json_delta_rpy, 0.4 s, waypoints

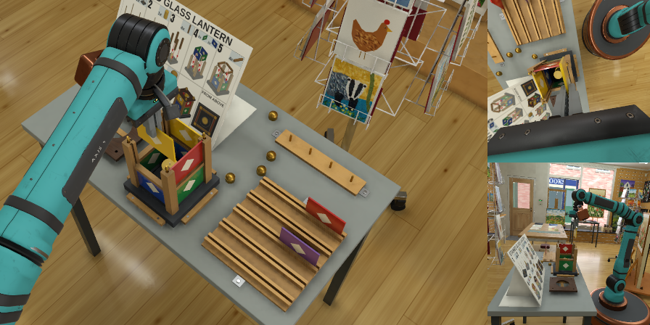R 502 123 316, 0 -1 -100, -100 1 0, 3. Camera 78 -397 1172, 46 32 -83, 62 -78 4

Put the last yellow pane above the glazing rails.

{"arm": {"position": {"x": 0.3, "y": 36.1, "z": -47.8}, "rotation": {"roll": 0.6, "pitch": 0.2, "yaw": -0.5}, "grip": 0.00}}
